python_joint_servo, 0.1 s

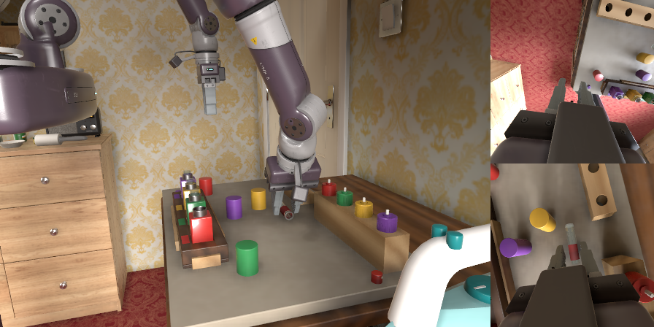R joints -9 57 41 55 60 35 -130, 504 -10 44, 4 51 -86, 100 -8 0, 31. L joints 21 22 24 103 0 31 -21, 409 320 228, 1 0 -100, -1 -100 0, 27. Torso joints 809. Base. Camera 262 -658 291, 23 95 -22, 97 -25 -4
right.servo_j([-0.150, 0.991, 0.715, 0.968, 1.053, 0.606, -2.271])
right.gripper.move(0.031)
left.servo_j([0.359, 0.381, 0.420, 1.792, -0.003, 0.538, -0.366])
left.gripper.move(0.027)
torso.move(0.809)
base.move(0.000, 0.000, 0.000)

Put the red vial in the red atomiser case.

right.servo_j([-0.150, 1.002, 0.714, 0.959, 1.055, 0.604, -2.273])
